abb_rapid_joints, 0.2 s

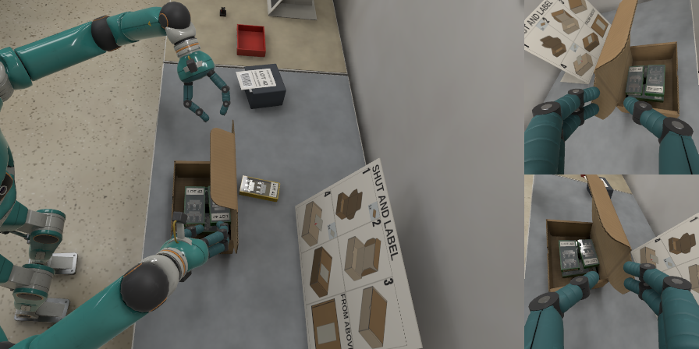R joints 114 74 -47 74 -65 73 -145, 668 -195 242, 41 68 -61, 90 -21 38, 30, tips 0 -25 145, 12 23 147, -12 23 147. L joints 108 62 -32 79 -83 77 -132, 669 125 234, 42 -67 -61, -90 -23 -37, 30, tips 0 24 146, 12 -23 147, -12 -23 146. Torso joints 329. Base. Camera 658 -546 1045, 13 52 -85, 99 -3 13
T_ROB_R: MoveAbsJ [114.2,74.1,-46.7,74.5,-65.0,72.7,-145.4], vmax, fine, tool0;
T_ROB_R: g_MoveTo 30.3;
T_ROB_R: Set_thumb [0.0,-24.6,145.3];
T_ROB_R: Set_index [11.5,22.7,146.5];
T_ROB_R: Set_middle [-11.5,23.0,146.6];
T_ROB_L: MoveAbsJ [108.3,62.1,-32.0,79.4,-82.5,76.7,-132.3], vmax, fine, tool0;
T_ROB_L: g_MoveTo 29.8;
T_ROB_L: Set_thumb [0.0,23.9,145.6];
T_ROB_L: Set_index [11.5,-22.6,146.8];
T_ROB_L: Set_middle [-11.5,-23.3,146.4];
Set_torso [328.8];
Set_base [0.0,0.0,0.0];

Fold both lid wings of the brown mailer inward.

T_ROB_R: MoveAbsJ [118.4,69.8,-49.1,63.9,-65.0,79.8,-142.6], vmax, fine, tool0;
T_ROB_R: g_MoveTo 30.5;
T_ROB_R: Set_thumb [0.0,-25.0,145.3];
T_ROB_R: Set_index [11.5,22.1,146.6];
T_ROB_R: Set_middle [-11.5,22.6,146.5];
T_ROB_L: MoveAbsJ [112.0,59.7,-34.1,70.2,-81.0,81.8,-130.3], vmax, fine, tool0;
T_ROB_L: g_MoveTo 30.2;
T_ROB_L: Set_thumb [0.0,23.4,145.7];
T_ROB_L: Set_middle [-11.5,-24.1,146.5];
Set_base [0.1,0.0,0.0];
